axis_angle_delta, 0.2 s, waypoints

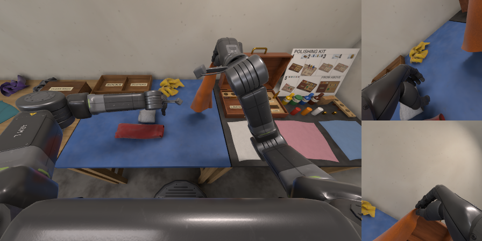R 518 -134 381, 67 0 -74, 74 0 67, 0, tips 15 38 126, 24 50 126, 5 53 127, -12 47 122, -28 49 110. L 515 93 94, 5 0 -100, -100 0 -5, 39, tips 15 -19 125, 21 -74 126, 4 -74 126, -13 -74 121, -27 -77 109. Base. Head 0 54. Camera 67 0 624, 58 0 -82, 0 -100 0

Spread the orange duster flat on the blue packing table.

right position: 0.0 0.0 0.0; rotation: 0.45 -0.89 -0.03 0.1; thumb: 0.2 2.6 -1.1; index: -0.4 -1.3 -0.6; middle: -0.1 -0.9 -0.5; ring: 0.0 0.0 0.0; little: 0.0 0.0 0.0
left position: 0.0 0.0 0.0; gripper: 3.9; thumb: 0.0 0.0 0.0; index: 0.0 0.0 0.0; middle: 0.0 0.0 0.0; ring: 0.0 0.0 0.0; little: 0.0 0.0 0.0
base: 0.0 0.0 0.0
